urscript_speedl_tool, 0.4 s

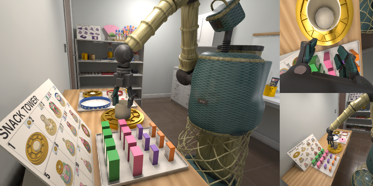R -71 262 700, 0 100 1, 96 0 -27, 65. Camera 400, 1 29 96, 100 -5 0

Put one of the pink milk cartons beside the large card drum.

speedl(in_tool([-0.176, 0.060, 0.002, 0.00, -0.01, -1.24]), a=5)
rq_move(151)
